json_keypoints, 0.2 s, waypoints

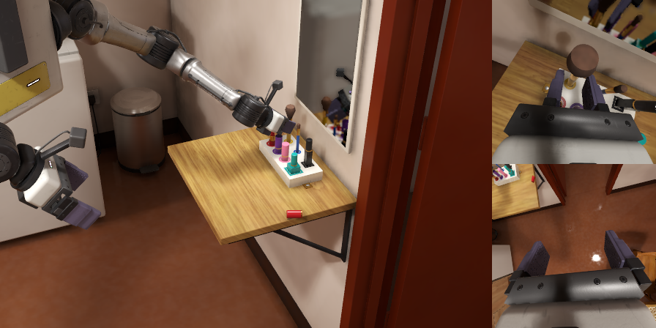R 505 -226 1319, 38 56 -74, 80 -59 -4, 94. L 410 690 942, 29 77 -57, 94 -35 0, 33. Base. Camera 1188 -824 2016, -42 69 -58, 85 52 1
{"right": {"points": [459.8, -293.5, 1407.5, 459.6, -192.2, 1321.5, 551.2, -260.0, 1317.0]}, "left": {"points": [375.3, 597.7, 1011.1, 434.6, 680.3, 942.2, 384.9, 699.0, 942.2]}, "base": [0.0, 0.0, 0.000]}

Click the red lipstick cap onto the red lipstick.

{"right": {"points": [459.7, -293.5, 1407.4, 459.4, -192.3, 1321.4, 551.0, -260.0, 1316.9]}, "left": {"points": [370.3, 571.3, 1039.3, 430.4, 653.0, 969.9, 379.6, 667.4, 963.3]}}
